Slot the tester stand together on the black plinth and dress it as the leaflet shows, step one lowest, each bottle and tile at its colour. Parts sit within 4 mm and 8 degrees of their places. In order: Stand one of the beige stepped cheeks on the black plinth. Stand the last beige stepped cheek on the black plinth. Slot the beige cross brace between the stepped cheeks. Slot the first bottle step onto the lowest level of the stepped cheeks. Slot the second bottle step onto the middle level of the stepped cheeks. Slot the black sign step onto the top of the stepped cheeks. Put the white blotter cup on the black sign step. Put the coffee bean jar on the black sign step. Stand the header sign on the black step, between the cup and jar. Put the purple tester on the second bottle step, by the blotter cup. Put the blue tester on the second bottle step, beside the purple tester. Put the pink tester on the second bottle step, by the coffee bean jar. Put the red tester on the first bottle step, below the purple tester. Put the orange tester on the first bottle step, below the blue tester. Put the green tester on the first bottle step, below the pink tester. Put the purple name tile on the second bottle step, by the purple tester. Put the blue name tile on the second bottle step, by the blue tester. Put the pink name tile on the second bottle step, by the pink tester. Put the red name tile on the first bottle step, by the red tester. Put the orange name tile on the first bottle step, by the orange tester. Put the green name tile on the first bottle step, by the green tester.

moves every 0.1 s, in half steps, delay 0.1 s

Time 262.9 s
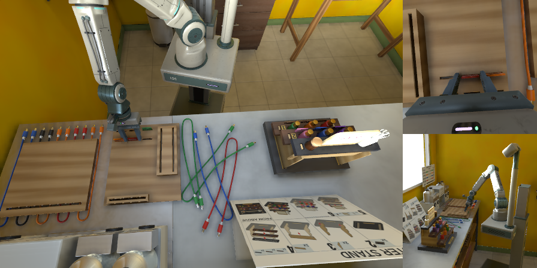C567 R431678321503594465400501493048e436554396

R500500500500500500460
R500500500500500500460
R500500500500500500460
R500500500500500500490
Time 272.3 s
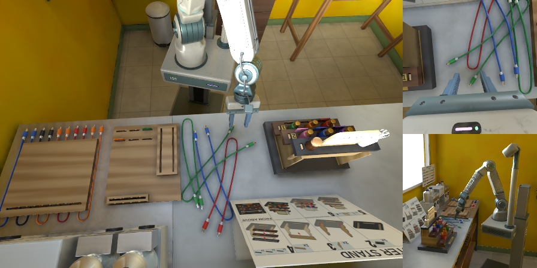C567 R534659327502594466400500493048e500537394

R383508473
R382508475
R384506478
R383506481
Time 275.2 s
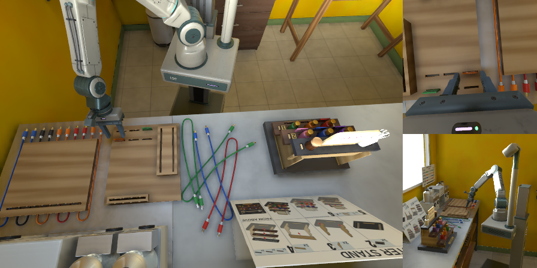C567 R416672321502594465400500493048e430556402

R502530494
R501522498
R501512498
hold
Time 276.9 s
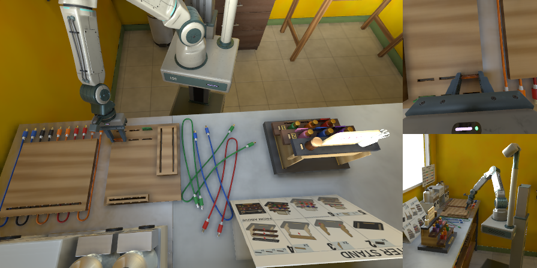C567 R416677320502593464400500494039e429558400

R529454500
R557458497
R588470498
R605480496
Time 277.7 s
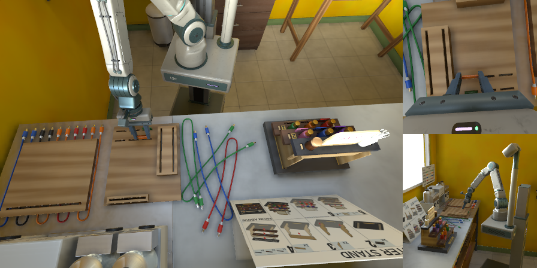C567 R451666319502593464400500494039e454543396

R613486497
R613484497
R613484497
R615486497502500499500e566488494
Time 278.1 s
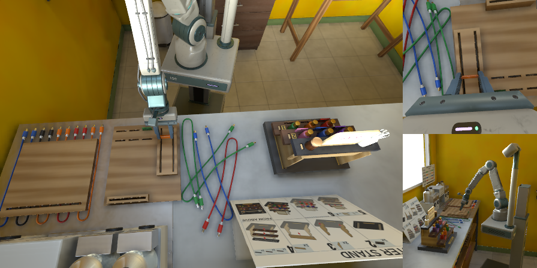C567 R474663318502593464400500494039e471539394

R614488501
R613488505
R614488509500498500500
R614490516
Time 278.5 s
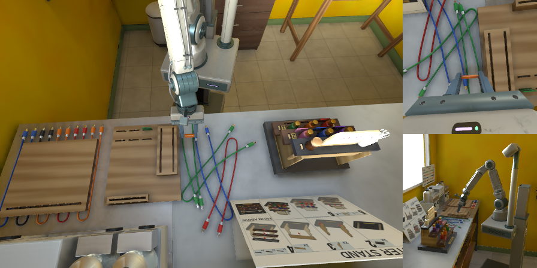C567 R498660319502594465400500494039e485537394

R612492521
R611494525
R611494527
R610494529
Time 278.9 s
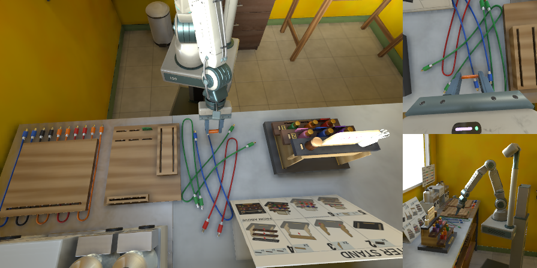C567 R521659324502594465400499493039e496536395

R612494530501500498500
R612494530
R610496529
R610494529
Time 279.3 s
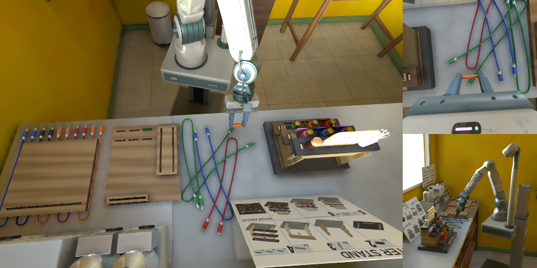C567 R544658330502594466400500493039e506537396

R611494527e539512486
R611494527
R610496529
R612494530
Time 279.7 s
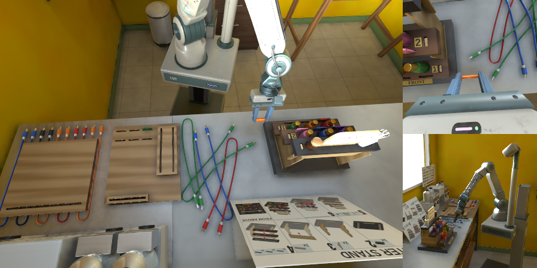C567 R567657335502594466400500493039e515540393

R610494529
R609494527
R612494517
R611494504
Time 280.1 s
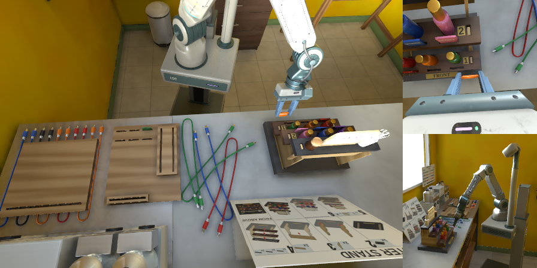C567 R591655341502594466400500493039e527546390

R601494487
R588496477
R565502477
R542512483500498500500
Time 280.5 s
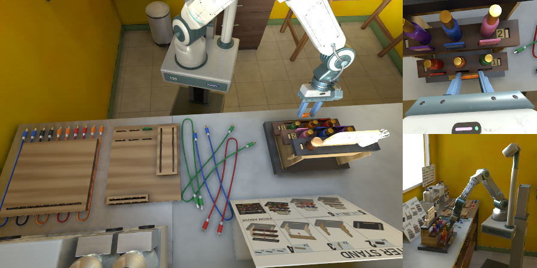C567 R609655337502594466400500493039e538554385

R522520489
R509524496
R502516499501500498500
hold
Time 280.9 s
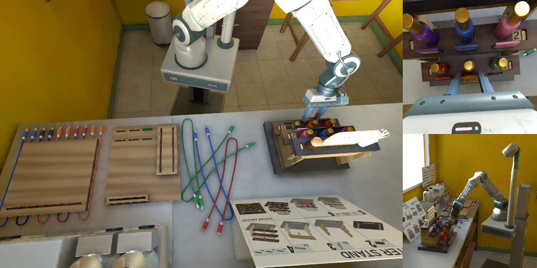C567 R612659336502594466400500493039e541558383

hold
hold
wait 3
R500506500
R500512500
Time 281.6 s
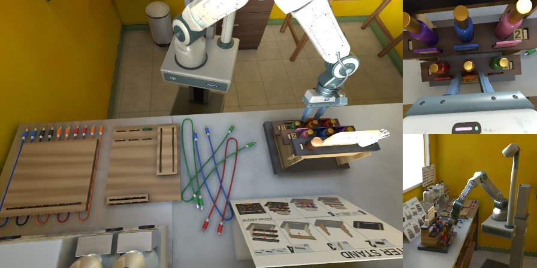C567 R612659336503594467400500493039e541558383

R500514500
R500512500
R499514502
R500516500
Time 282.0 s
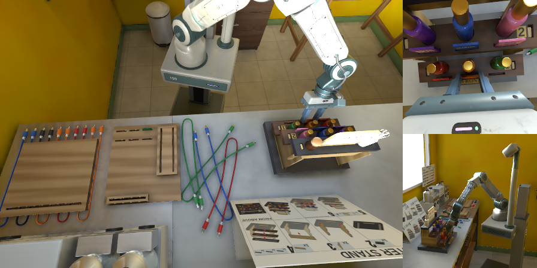C567 R612662336502594467400500493039e542559383

R500510500
hold
hold
R500504500500500500510
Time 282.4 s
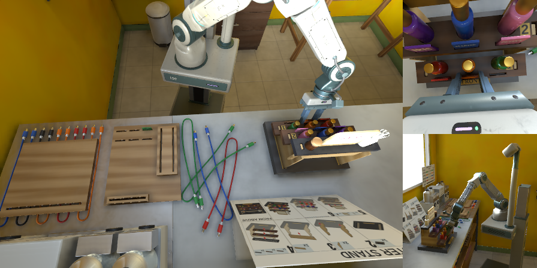C567 R612663336502594466400500493039e542559383

R500504500500500500509
hold
hold
hold
hold
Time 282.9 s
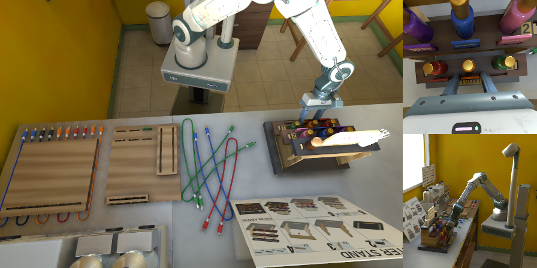C567 R612664336502594466400500493048e543559383

R499482504
R494464507
R471454515
R442458521
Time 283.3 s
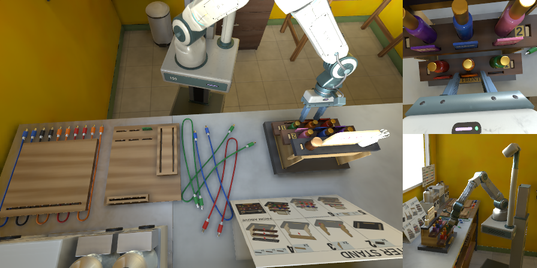C567 R610658337502594466400500493048e539555385

R414474517
R396494508
R387506495e434462513
R386508484
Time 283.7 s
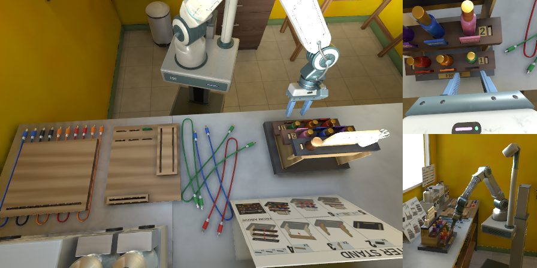C567 R590655339503594466400500492048e526546390

R386508478
R388508479
R388508479
R388508477
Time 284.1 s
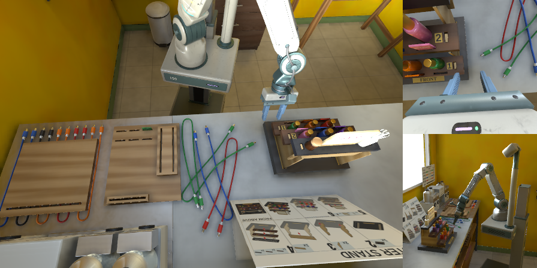C567 R567657335503594466400500493048e514540393

R388506477
R388506479
R388508479
R388508479
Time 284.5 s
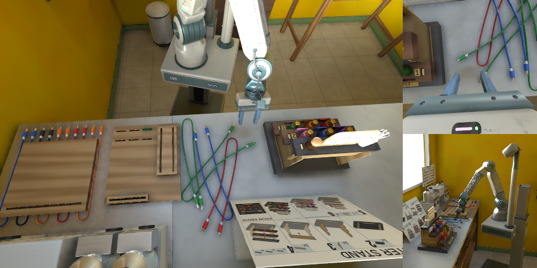C567 R543659330503594466400500493048e505537395

R388506477
R388506477
R388508479
R388508479
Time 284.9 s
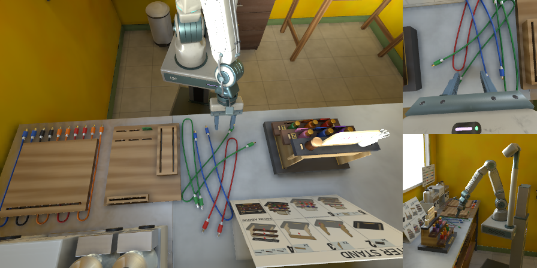C567 R520660326503594466400500493048e495536396

R388506479
R386506483
R385508488
R384508498
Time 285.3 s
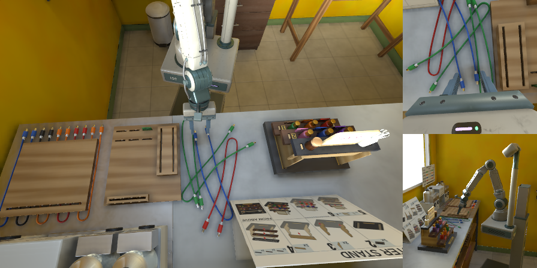C567 R496662322503594466400501493048e484536395

R385506509499500502500
R386506520
R390506529
R391506534
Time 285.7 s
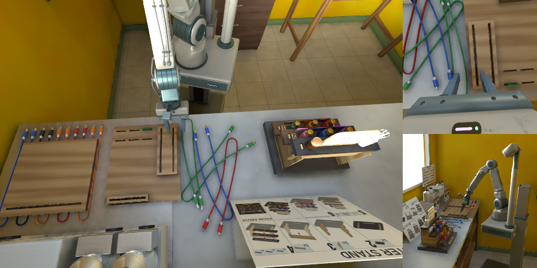C567 R473663326503594466400500492048e470537398

R390504537
R392506538
R403510535
R420516527
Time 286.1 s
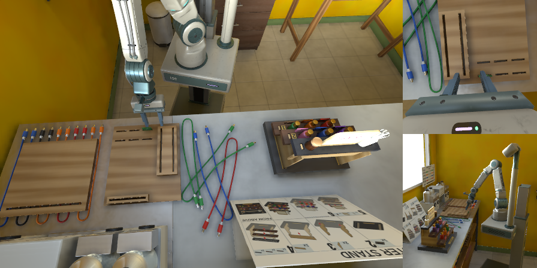C567 R451664333503594466400500492048e456539407

R448524514
R474528503
R494520498
hold
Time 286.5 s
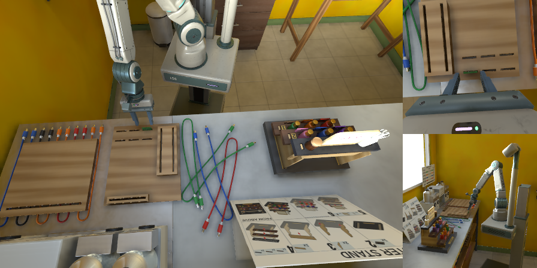C567 R444669335503594466400500492048e450542406

R499500502
hold
hold
hold
R501510498
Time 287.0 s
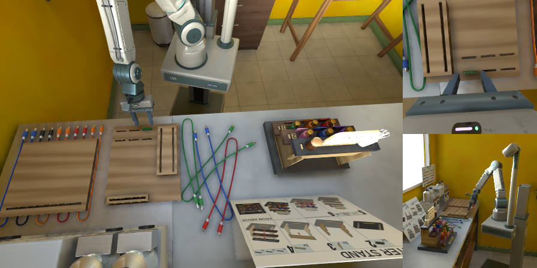C567 R444669335503594466400500493048e450542406

R501522498
R499532496
R500536494498500499500
R500532494
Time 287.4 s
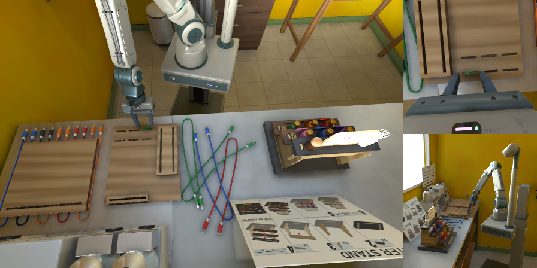C567 R444674334503594466400500493048e448545400

R501524496
R501514498
hold
hold
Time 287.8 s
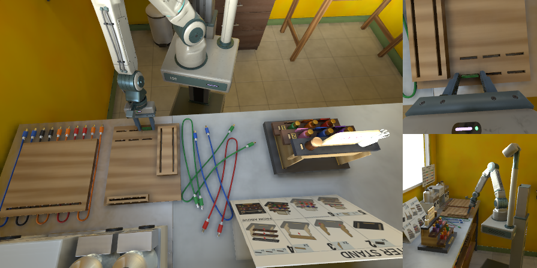C567 R444679333503594465400500493048e447547397

R500498500500500500460
R500498500500500500460
R500500500500500500460
R500500500500500500490
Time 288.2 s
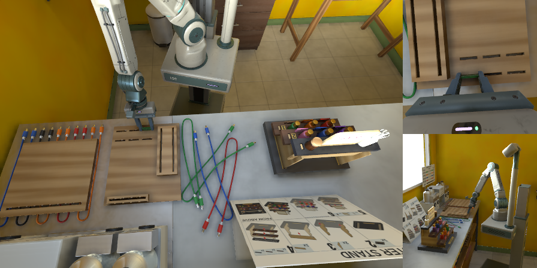C567 R444679333503594465400500493039e447547397

R500500500500500500490
R500500500500500500490
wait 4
R500482500
R503462497
R512448479
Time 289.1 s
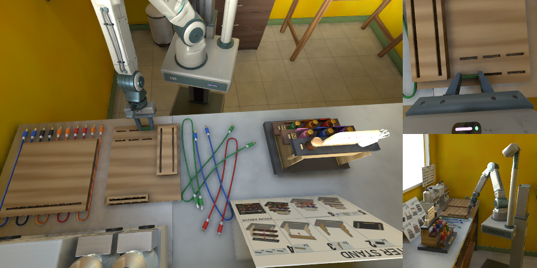C567 R444676333503594465400500493039e448545400

R525448455e524486511
R542452433e531490486
R557458423e538494467
R577466432e550492464
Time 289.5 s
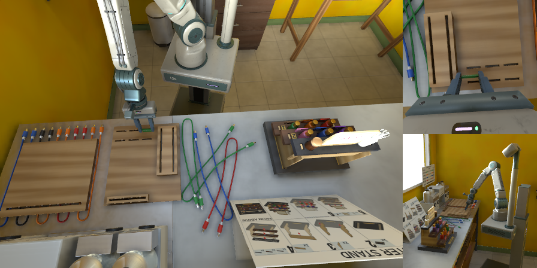C567 R451666323503594465400500493039e455542398

R594472454e560488471
R606480484500500500500e571482485
R612488507e574480496
R613492519e574482504
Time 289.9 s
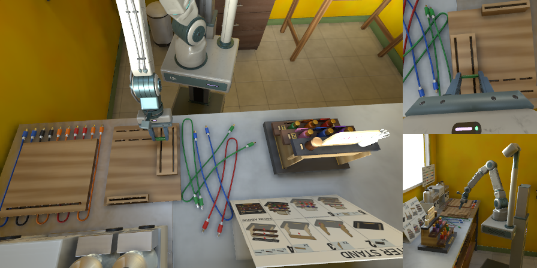C567 R470661316503594465400500493039e469539394

R612492523
R612494523
R612494523
R612494523
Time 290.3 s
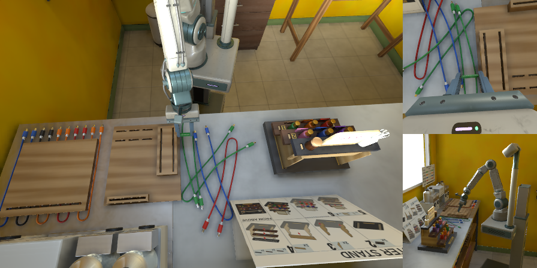C567 R494659320502594465400500493039e484536396

R612494523
R612494521
R614494522
R614494522501500498500
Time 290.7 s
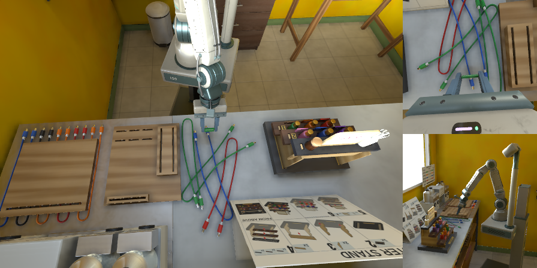C567 R517658325502594465400500493039e495535397

R612494523
R612494523
R612494523
R612494523e540512482
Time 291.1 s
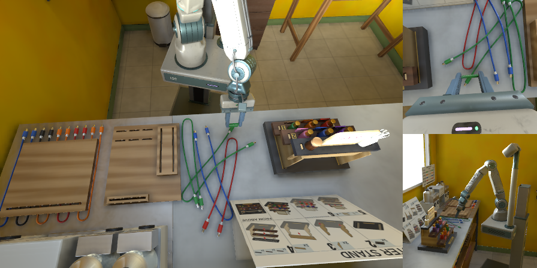C567 R541657329503594466400500493039e504537396

R612494523e541514480
R612494523
R614494524
R612494521
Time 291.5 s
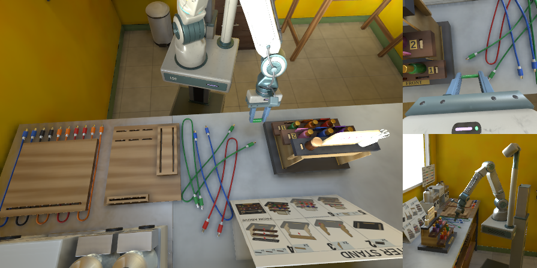C567 R564656334503594466400500493039e513540392

R611494519
R601494510502500501500
R590496498
R566504487
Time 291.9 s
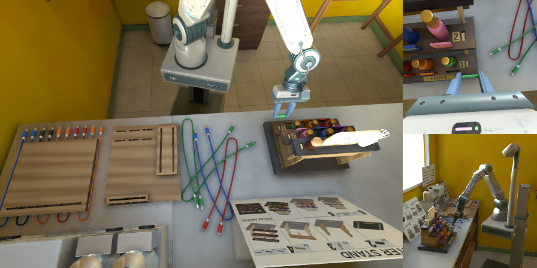C567 R586654337502594467400500493039e524546388

R544514485
R522522489
R509524496
R502516499
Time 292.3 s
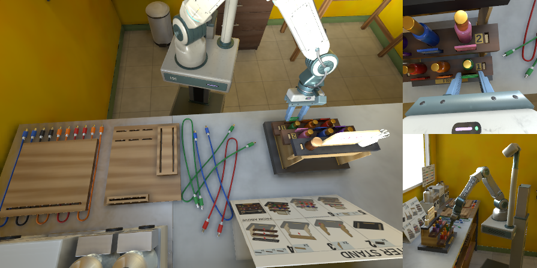C567 R595658335502594467400500493039e530550384

hold
hold
hold
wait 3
R499504502498500499500
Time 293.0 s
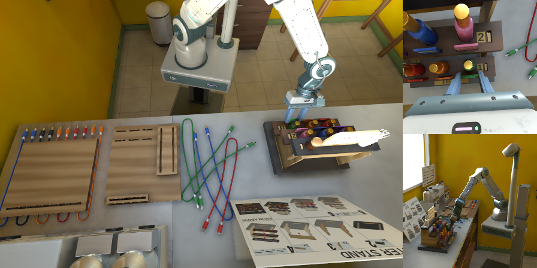C567 R595659335502594467400500493039e530550384

R499510502
R501514502
R500516500
R500516500
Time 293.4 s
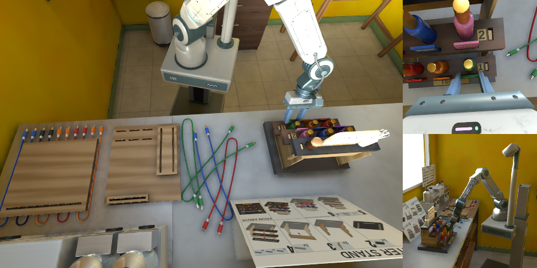C567 R595662335502594466400500493039e531551384

R500516500
R500510500
hold
hold
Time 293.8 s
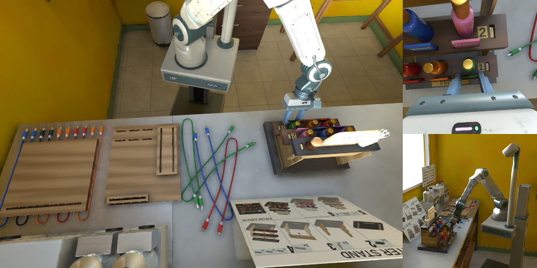C567 R595663335502594466400500493039e532552384

R500504500500500500510
R500504500500500500509
hold
hold
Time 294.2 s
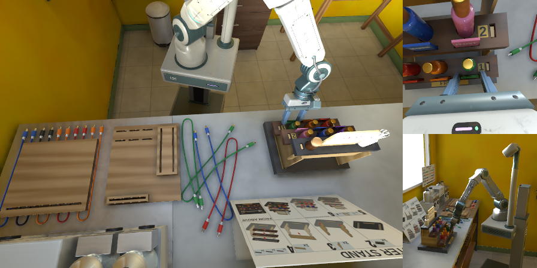C567 R595664335502594466400500493048e532552384

hold
hold
R499484504
R497468510
R497450526
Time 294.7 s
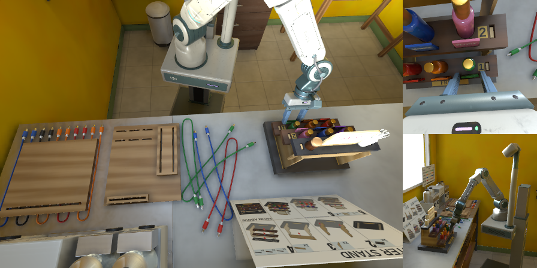C567 R595661336502594466400500493048e531550385

R496444545
R495450569
R493462585
R495472584
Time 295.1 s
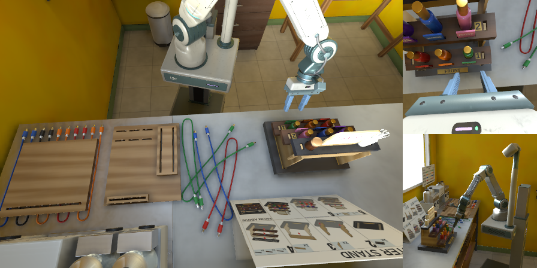C567 R594651349502594465400500493048e526543394

R496476574
R496484553
R496490536
R499494518
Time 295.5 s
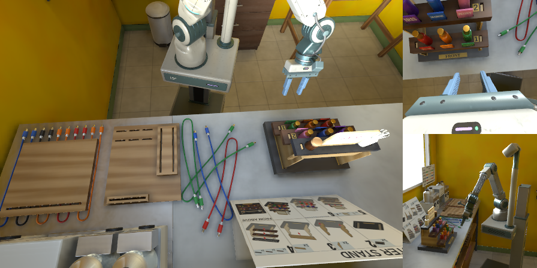C567 R593647361502594465400500493048e523540401

hold
hold
hold
hold
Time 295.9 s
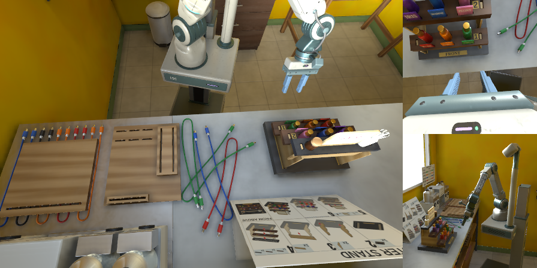C567 R593647362502594466400500493048e523540401

hold
hold
hold
hold
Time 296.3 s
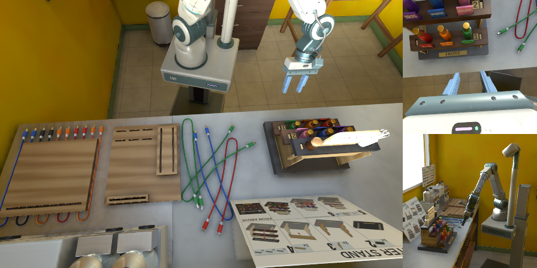C567 R593647361502594466400500493048e523540401

hold
hold
hold
hold
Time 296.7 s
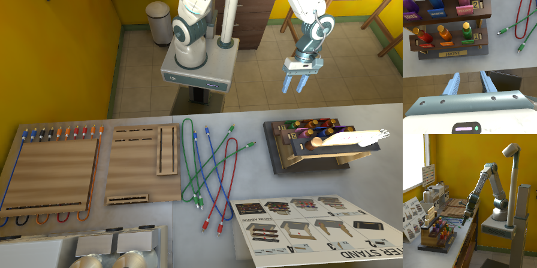C567 R593647361502594466400500493048e523540401

done
